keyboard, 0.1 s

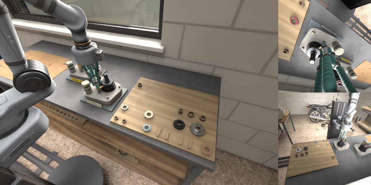R -235 440 518, -1 100 0, -66 -1 -75, 16. Base. Camera 557, -3 70 71, 100 4 0

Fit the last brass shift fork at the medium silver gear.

> z10
